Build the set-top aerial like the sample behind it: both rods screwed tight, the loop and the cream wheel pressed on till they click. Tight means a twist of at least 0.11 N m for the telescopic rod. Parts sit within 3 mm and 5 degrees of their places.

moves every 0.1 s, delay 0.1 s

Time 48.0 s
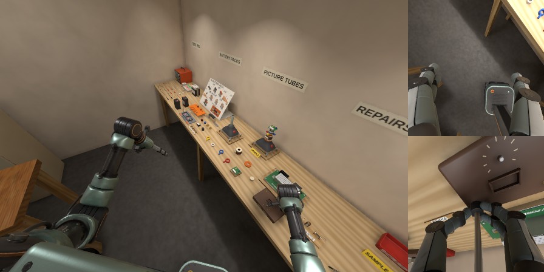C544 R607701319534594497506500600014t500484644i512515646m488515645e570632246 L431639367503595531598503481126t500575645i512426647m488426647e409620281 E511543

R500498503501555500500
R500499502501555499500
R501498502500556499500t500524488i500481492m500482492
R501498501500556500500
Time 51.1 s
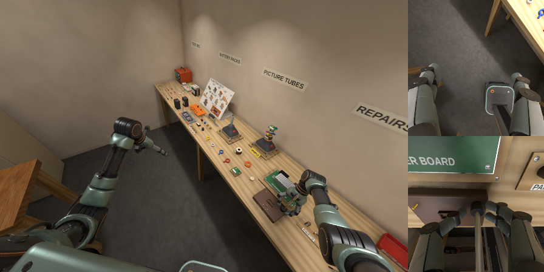C544 R607701320472594480557499418034t500474645i512525647m488525646e590616266 L431639367503595531598503481126t500575645i512426647m488426647e408620281 E511543

hold
R500497499
R501494500
R504488502
R509483505
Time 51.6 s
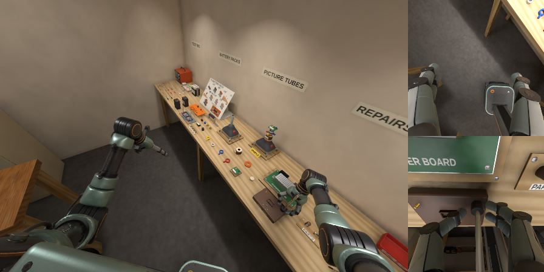C544 R608699321472594480557499418034t500474645i512525647m488525646e591615266 L431639367503595531598503481126t500575645i512426647m488426647e408620281 E511543

R515480508
R520480505500498500500
R524482493500493501500
R527485478500487501500
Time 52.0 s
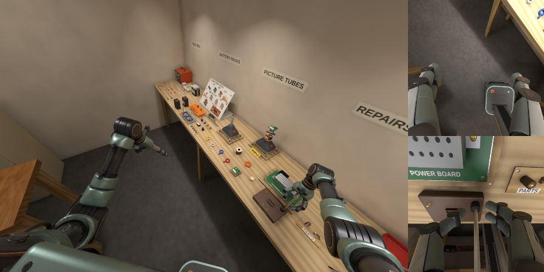C544 R616691322473594479560500420034t500474645i512525647m488525646e595611268 L431639367503595531598503481126t500575645i512426647m488426647e408620281 E511543

R531488461500482500500
R534490449500478500500
R534491442500476500500
R534493441500475500500
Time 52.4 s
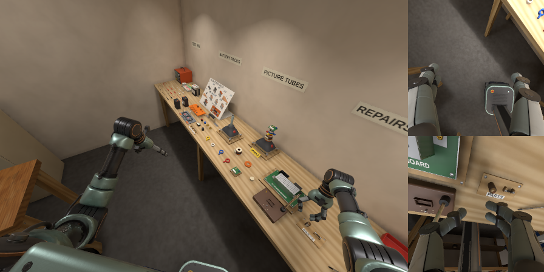C544 R630687304480594472581500441034t500474645i512525647m488525646e603616252 L431639367503595531598503481126t500575645i512426647m488426647e408620281 E511543

R533494441500475500500
R533494442501476499500
R534494441502476498500
R534495440503475498500
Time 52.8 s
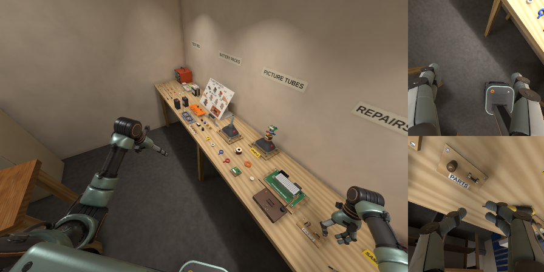C544 R644685280493595469596499473034t500474645i512525647m488525646e613614228 L431639367503595531598503481126t500575645i512426647m488426647e408620281 E511543

R534496440503476499500
R534498440502475499500
R534502441502474500500
R533508442500473500500
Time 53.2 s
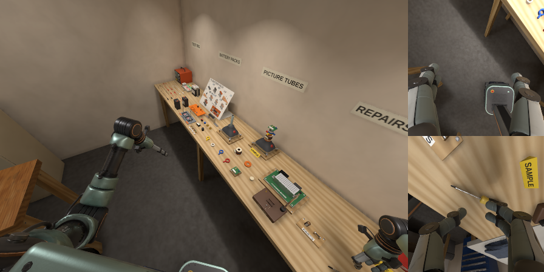C544 R658685256505596472600498510034t500474645i512525647m488525646e625596207 L431638367503595531598503481126t500575645i512426647m488426647e408620282 E511543

R532515444498473501500
R530520446497474501500
R526521453497478500500
R520519463497485499500
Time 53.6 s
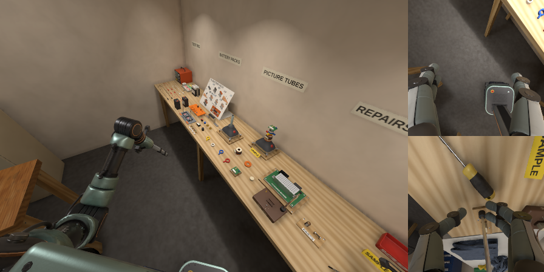C544 R671693235514595472590500544034t500474645i512525647m488525646e627588200 L431639367503595531598503481126t500575645i512426647m488426647e408620282 E511543

R513516474498492500500
R507511484499497500500
R503504493
hold
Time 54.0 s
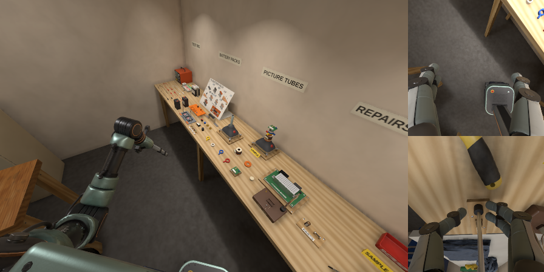C544 R676698227516594471586501550034t500474645i512525647m488525646e624592199 L431639367503595531598503481126t500575645i512426647m488426647e408620282 E511543

hold
hold
R499499499
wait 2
R503505494501500500500
R507511489
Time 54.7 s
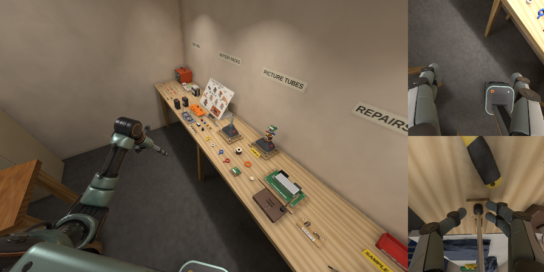C544 R676698227516594471586500550034t500474645i512525647m488525646e624592199 L431639367503595531598503481126t500575645i512426647m488426647e409620282 E511543

R508515486
R508514487
R507511488
R504507491
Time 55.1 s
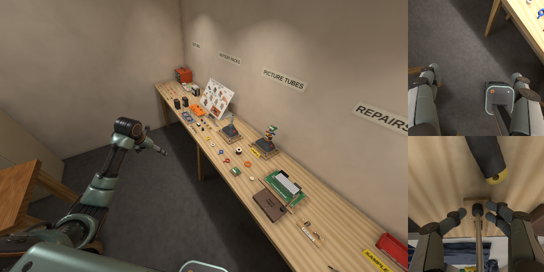C544 R679704222516595472586500550034t500474645i512525647m488525646e621599201 L431639367503595531598503481126t500575645i512426647m488426647e408620282 E511543

R502503495
hold
hold
hold
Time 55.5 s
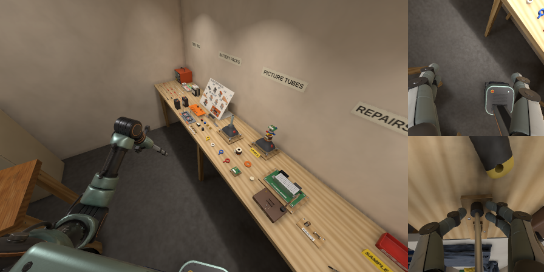C544 R681706220516595472586500550034t500474645i512525647m488525646e620600201 L431639367503595531598503481126t500575645i512426647m488426647e409620282 E511543

hold
R499499498t500507501i500491500m500493501
R500499498t500503500i500497500m500498500
R500499499500499499500t500516495i500487496m500488497
Rt500505500i500495500m500495500
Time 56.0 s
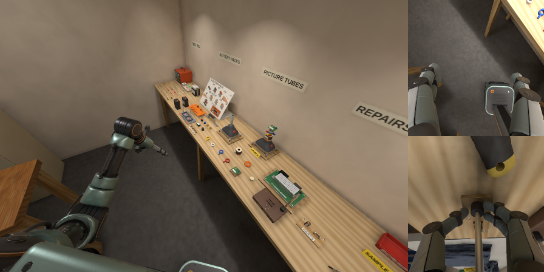C544 R681706220517594472586500551022t500481644i512519646m488520646e620600201 L431639367503595531598503481126t500575645i512426647m488426647e408620282 E511543

R499499499500500500500
Rt500507498i500494499m500495499
Rt500523488i500483492m500483492
R499498499t500531481i500475488m500475488
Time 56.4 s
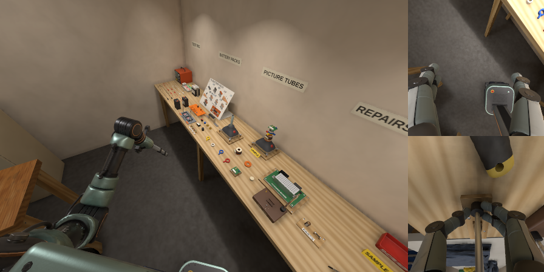C544 R681706220517594472586500551015t500484644i512516646m488517646e621600201 L431639367503595531598503481126t500575645i512426647m488426647e409620282 E511543

R500491499t500527484i500479490m500478490
R500483500t500527485i500477490m500477490
R498481504500497500500
R496483511500493501500t500527485i500476489m500475489
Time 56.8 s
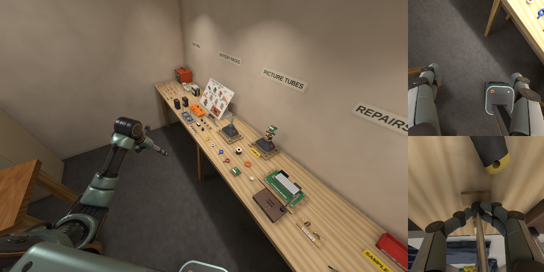C544 R681701221517594472585500552013t500486643i512516646m488517646e623594199 L431639367503595531598503481126t500575645i512426647m488426647e408620282 E511543

R493481524499486503500
R491476537499479504500
R488472550499473505500t500526486m500476489
R485471557498470505500
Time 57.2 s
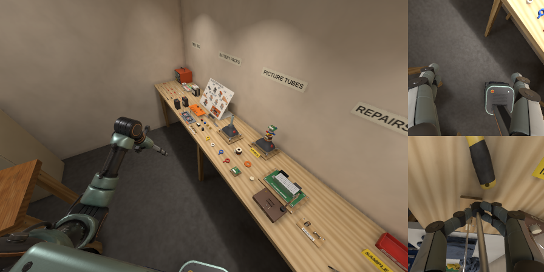C544 R677692235520595476568504573013t500486643i512515646m488517646e627587200 L431639367503595531598503481126t500575645i512426647m488426647e408620282 E511543

R483474564497469504500
R483479565498472502500
R482483567499474500500
R482485567499475499500
